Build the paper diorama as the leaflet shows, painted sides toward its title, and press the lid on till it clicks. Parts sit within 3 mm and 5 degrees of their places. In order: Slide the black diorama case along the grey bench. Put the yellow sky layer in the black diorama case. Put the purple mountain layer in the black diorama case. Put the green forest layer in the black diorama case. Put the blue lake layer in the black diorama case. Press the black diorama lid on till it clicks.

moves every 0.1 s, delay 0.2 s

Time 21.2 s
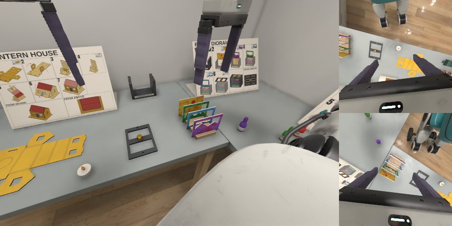C540 R530541341500600500426500433128e594495307 L438532299499600500426499433128e432479225 E458540

hold
R500498500 L500498500
R500493500e500493500 L500493500e500493500
R500487500e500486500 L500487500e500486500
R500482500e500481500 L500481500e500481500
R500477500e499479500 L500477500e501480501
R500475500e499478499 L500476500e501480501
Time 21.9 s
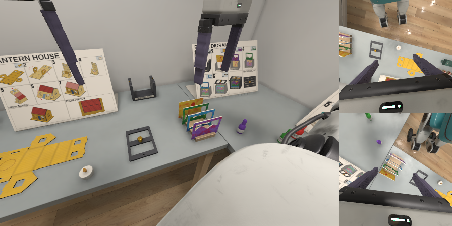C540 R530540341500600500426500433128e593496307 L438531299499600500426499433128e433480225 E458540

R500478500e499479499 L500478500e500480500
R500480500e500480500 L500480500e500480500
R500481500e500481500 L500481500e500480500
R500481500e500481500 L500481500e500481500
R500480500e500481500 L500480500e500481500
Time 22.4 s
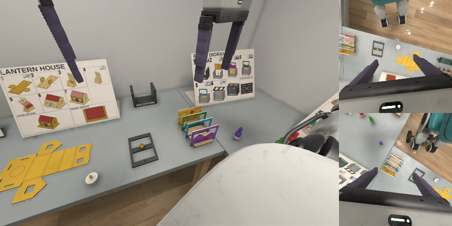C540 R530539341500600500426500433128e593495307 L438530299499600500426499433128e433480226 E458540

R500480500e500480500 L500480500e500481500
R500481500e500481500 L500481500e500480500
R500481500e500481500 L500482500e500480500
R500482500e500481500 L500482500e499480500
R500481500e500480500 L500480500e499480500
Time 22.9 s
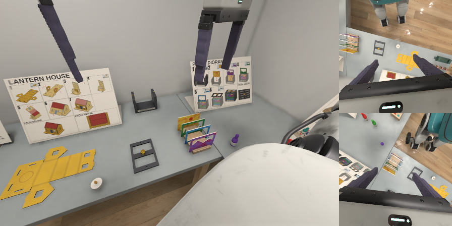C540 R530539341500600500426500433128e593495307 L438530299499600500426499433128e433480226 E458540

R500482500e501481501 L500482500e499480500
R500486500e502483501 L500487500e498480499
R500493500e501490501 L499493500e499488499
hold
hold
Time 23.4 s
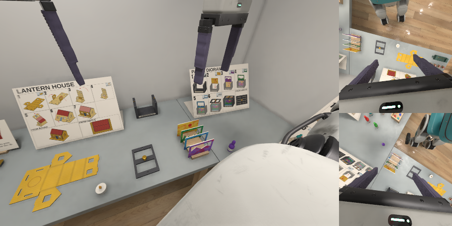C539 R530541341500600500426500433128e594495307 L438532299499600500426499433128e432479225 E458539

hold
hold
hold
R500500500 B500500497
B502500491
B504500482
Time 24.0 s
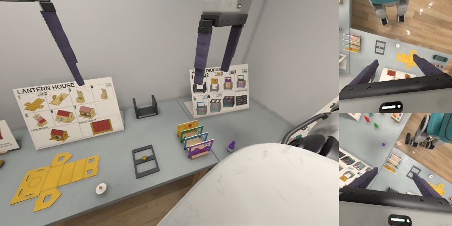C540 R530541341500600500426500433128e593495307 L438532299499600500426499433128e433479225 E458539

B505500472
L501500501 B506500463
R501500500 B508500455
R501500500 B509499448
R501500500 L500501501 B511499441
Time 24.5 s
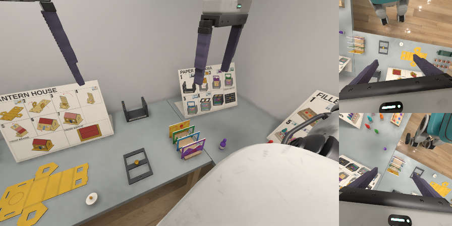C539 R530541341500600500426500433128e594495307 L438531299499600500426499433128e433479226 E458539

B512499435
B512499431
B513499427
L501499500 B514499424
B514499422
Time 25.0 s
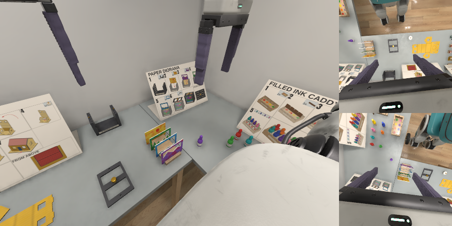C540 R531541341500600500426500433128e594495307 L438532299499600500426499433128e433479226 E458539

B513499421
B513499422
B514499423
B514499426
B513500430
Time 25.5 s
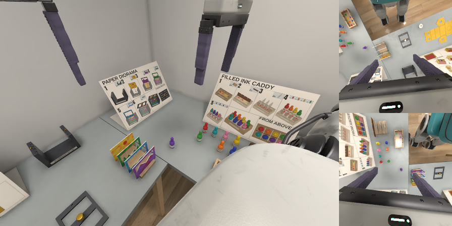C540 R531541341500600500426500433128e594495307 L438531299499600500426499433128e433479226 E458539

B511500434
B510499440
B509499447
B508500454
B507500461
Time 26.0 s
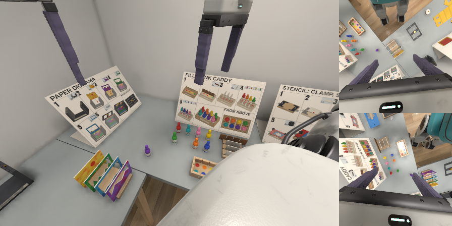C540 R531541341500600500426500433128e593495308 L438532299499600499426499433128e433479224 E458540

L499500499 B506500470
R499500500 B504500479
L499500500 B502500488
L499500499
hold
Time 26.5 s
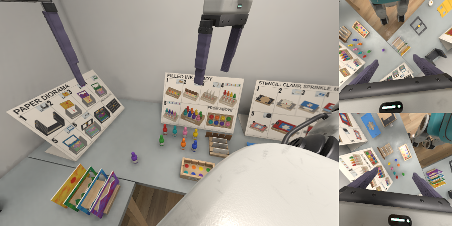C540 R530541341500600500426500433128e594495307 L438532299499600500426499433128e433479225 E458540

hold
hold
hold
E512502
E537506
E570511
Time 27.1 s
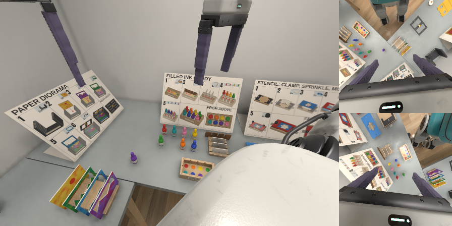C540 R533541340500600500424500435128e596495304 L440532300499600500424499435128e432479227 E460540

E602516
E625520
E637522
E635522
E620520
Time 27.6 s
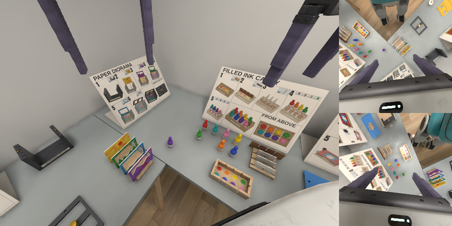C545 R591539301500600500401500490128e621493236 L491529322499600500401499490128e443477266 E494545

E593515
E558510
hold
hold
hold
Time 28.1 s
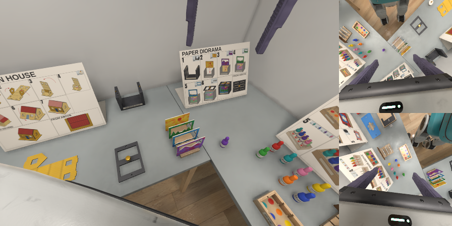C549 R611537260500600500404500529128e614491188 L528528318500600500404499529128e462476285 E517549

hold
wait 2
L494507507500498500460
L486515515500496500460
L478524523500494500460
L472530529500493500500
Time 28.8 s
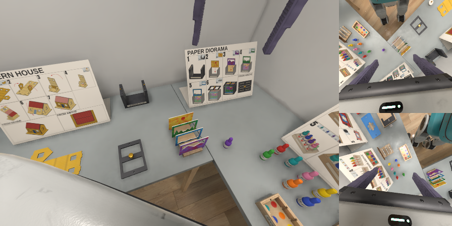C549 R611537259500600500405500530128e614491187 L527530320499600501404499528128e460476288 E518549

L468534534500492500500e472512523
L466536536500491500460e469519528
L466537536500490500460e470522527
L466537536500490500478e473524524
L466537536501491500500e475525522
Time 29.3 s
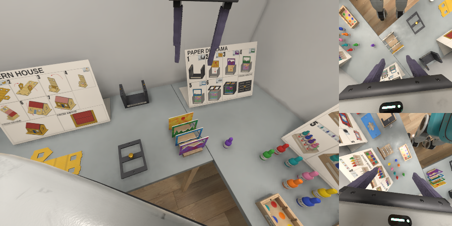C549 R611537259500600500405500530128e614491187 L510548337500600500401500513057e444484300 E518549

L466537536501491500500e477526520
L466537536500491500500e481525517
L466537537500491500500e483529517
L466537536501490501500e485529515
L466537536501490501500e489526511
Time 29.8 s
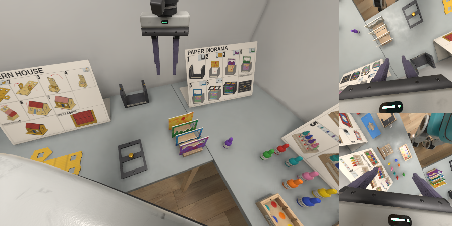C549 R611537259500600500405500530128e614491187 L491569357500600499400500495045e432499311 E518549

L466536536501491500500e490529511
L466537536500491500500e494532511
L468535534500491500500
L471531530501492500500
L478523524502494500500
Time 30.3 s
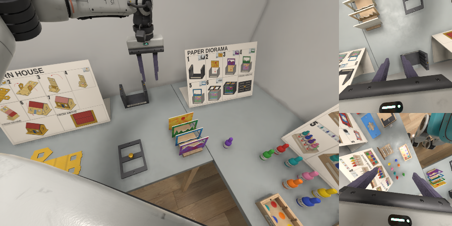C549 R611537259500600500405500530128e614491187 L472590377500600499403500477045e428516318 E518549

L486515517501496500500
L494507508
L499502502
L500500500501500501500
hold
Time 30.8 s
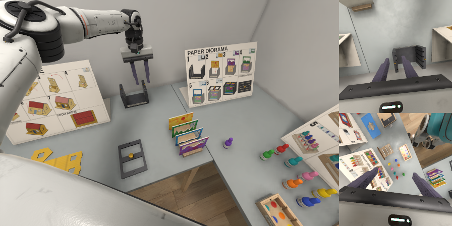C549 R611537259500600500405500530128e614491187 L463600387500600499405500469045e430523320 E518549

hold
L503509500
L504519499500500499500
L503524500
L501523500
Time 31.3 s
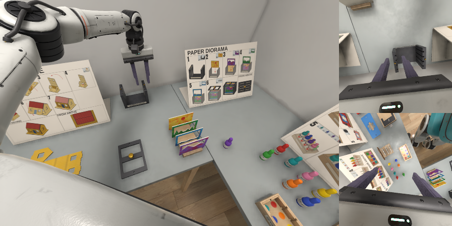C549 R611537259500600500405500530128e614491187 L463603386500600500405500469045e431525320 E518549

L501522500
L501519500
L500511500
hold
hold
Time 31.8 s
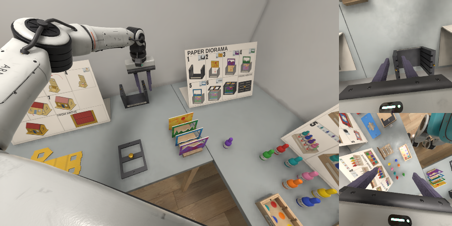C549 R611537259500600500405500530128e614491187 L464614386500600500405500469045e431530321 E518549

L500500500500500500460
L500500500500500500460
L500500500500500500460
hold
L500500500500500500460
hold
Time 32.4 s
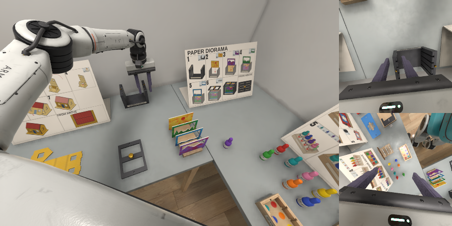C549 R611537259500600500405500530128e614491187 L464615386500600500405500469030e431530321 E518549

hold
hold
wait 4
L502500494
L504500488
L505500486
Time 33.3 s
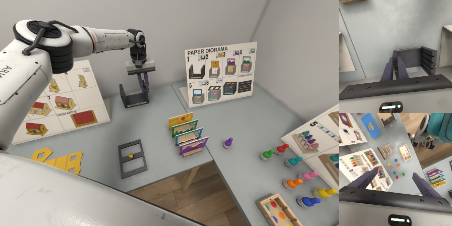C549 R611537259500600500405500530128e614491187 L464615385500600500405500469015e430529321 E518549

L505500486
L505500486
L504500487
L502500492
hold
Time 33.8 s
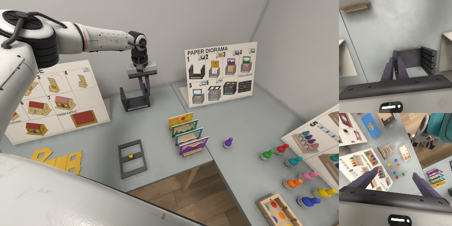C549 R611537259500600500405500530128e614491187 L467615378500600500405500469015e425526319 E518549

hold
hold
L500500500500500500519
hold
hold
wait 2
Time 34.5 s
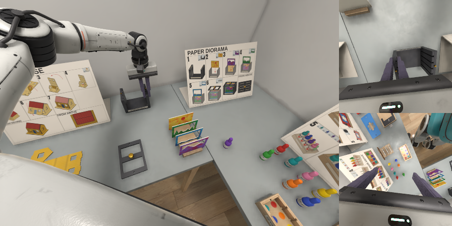C549 R611537259500600500405500530128e614491187 L467615377500600500405500469021e425525319 E518549

hold
L500494500
L500484500
L502476499500498500492
L505472496500496500500
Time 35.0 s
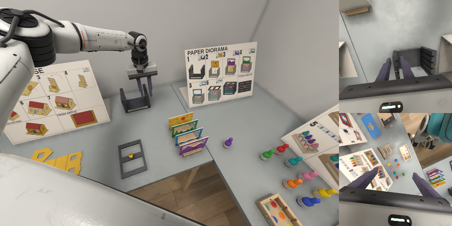C549 R611537259500600500405500530128e614491187 L467611377500600500405500469034e424524319 E518549

L511477490500489500500
L520489482500479500500
L527497477499472500500
L529500476499470500500
L529501475500470500500
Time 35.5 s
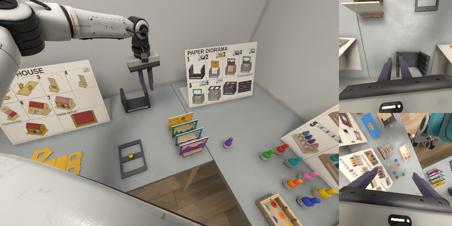C549 R611537259500600500405500530128e614491187 L474602371500600500415500447026e425517317 E518549

L529500474500469500500e509495500
L529500474499469499500e511495500
L529501475499470499500e515492499
L529500475500470500500e517491499
L529500475500469500500e519490498
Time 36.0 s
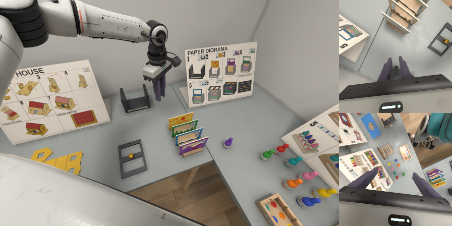C549 R611537259500600500405500530128e614491187 L490602357500600500459500409026e431512317 E518549

L529500475500469500500
L529500475499470500500
L526500477499473499500
L521501482500478499500
L513501488500485500500
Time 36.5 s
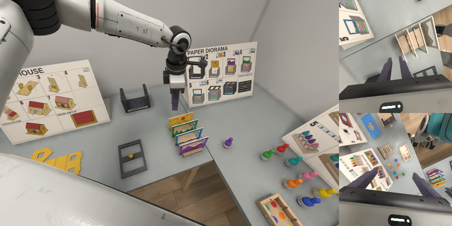C549 R611537259500600500405500530128e614491187 L507602342500600500520500402026e443507316 E518549

L506500495
hold
hold
hold
L500510500
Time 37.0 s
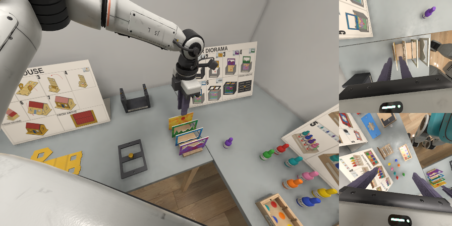C549 R611537259500600500405500530128e614491187 L511602339500600500533500406026e446506315 E518549

L499521500
L499524500
L500520500e498517506
L499512500
hold
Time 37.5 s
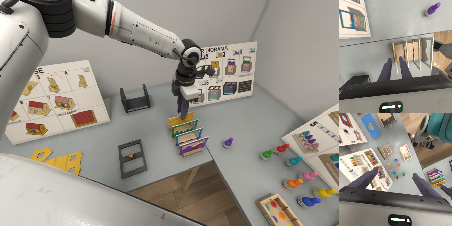C549 R611537259500600500405500530128e614491187 L511611339500600500533500405026e447512317 E518549

L500500500
L500500500500501500474
hold
L500500500
hold
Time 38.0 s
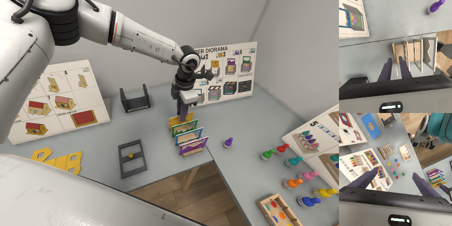C549 R611537259500600500405500530128e614491187 L511613339500600500532500405026e446513318 E518549

hold
hold
hold
hold
L500489500
L500477500
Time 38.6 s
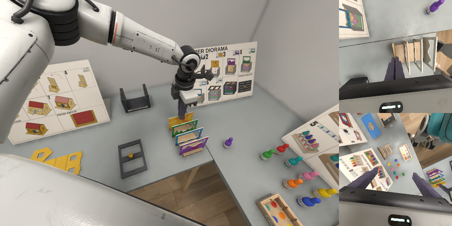C549 R611537259500600500405500530128e614491187 L511613339500600500532500405002e446513317 E518549

L500465500
L499456501
L493454505
L485458511
L473473520
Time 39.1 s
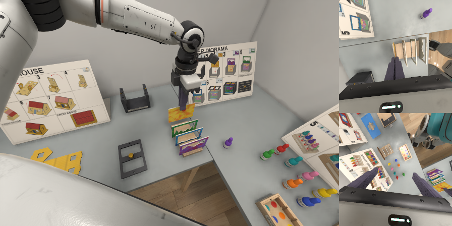C549 R611537259500600500405500530128e614491187 L509593340500600501532501405002e442505315 E518549

L463490528e475500499
L458499532e474504500
L458501532500500500500e476506500
L458502531
L459501532
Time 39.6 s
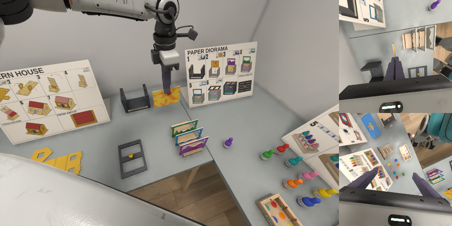C549 R611537259500600500405500530128e614491187 L490586355501600500532500405002e428505314 E518549

L459501532
L458502532
L458502532
L459501531501501500500
L460501531
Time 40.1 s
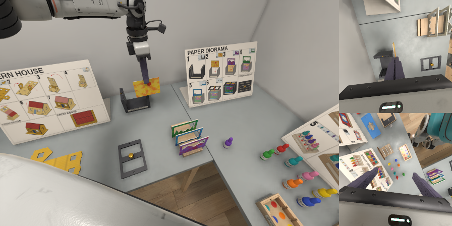C549 R611537259500600500405500530128e614491187 L464586374501600499532499405002e420511314 E518549

L462500529
L469501524
L478501517
L490500509
L498499502
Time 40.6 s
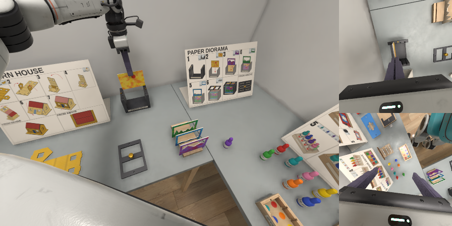C549 R611537259500600500405500530128e614491187 L447587387501600500531499405002e420517316 E518549

hold
L500500500
L500501500
L500504501
L500508501500501501500
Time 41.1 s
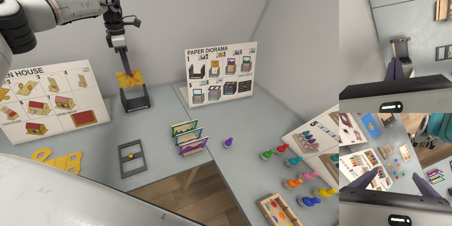C549 R611537259500600500405500530128e614491187 L447587387501600500531500405002e420517317 E518549

L500510501e503501501
L500511500
L500515500
L499522500
L500528500
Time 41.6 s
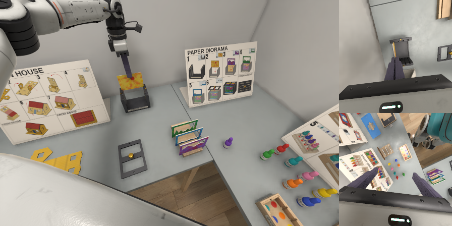C549 R611537259500600500405500530128e614491187 L447594387500600500530500405002e421519317 E518549

L500531500
L500530500e499519504
L500526500e500516503
L500519500e501509502
L500512500500500500500
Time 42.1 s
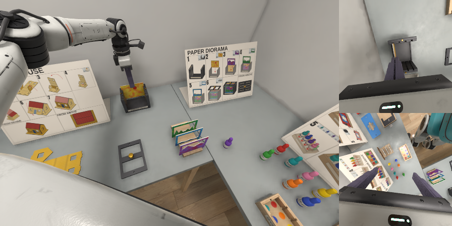C549 R611537259500600500405500530128e614491187 L447610387500600500530500405002e420527318 E518549

L500506500
hold
hold
L500501500500500500510
L500501500500500500508
hold
